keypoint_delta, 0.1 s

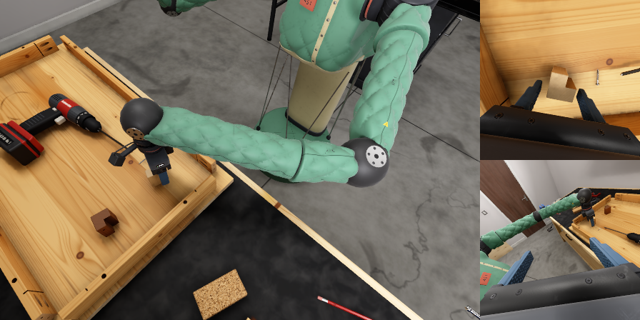R -235 320 822, 46 36 -81, -89 18 -42, 110. L -200 631 346, -5 100 -3, -47 0 88, 68. Camera 689, 3 86 52, 100 -3 0

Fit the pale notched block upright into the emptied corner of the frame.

R500500500500500500500500500 L500500500518499464480499535
